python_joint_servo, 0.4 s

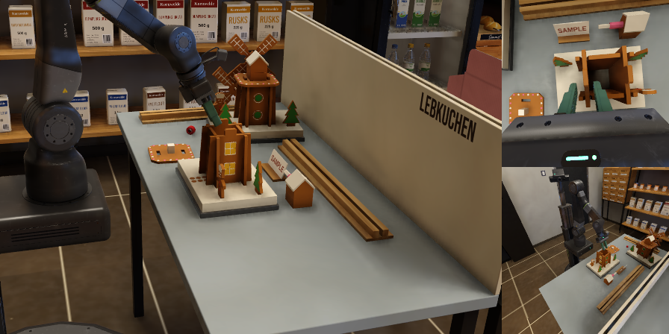R joints -12 10 118 -12 26 22, 455 -5 186, 44 -1 -90, -1 -100 0, 27. Torso joints 426. Base. Camera -9 -1570 775, 31 86 -40, 95 -32 4
arm.servo_j([-0.203, 0.182, 2.061, -0.218, 0.456, 0.392])
arm.gripper.move(0.027)
torso.move(0.426)
base.move(0.000, 0.000, 0.000)

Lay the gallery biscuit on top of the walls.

arm.servo_j([-0.403, 0.106, 2.119, -0.354, 0.538, 0.701])
arm.gripper.move(0.041)
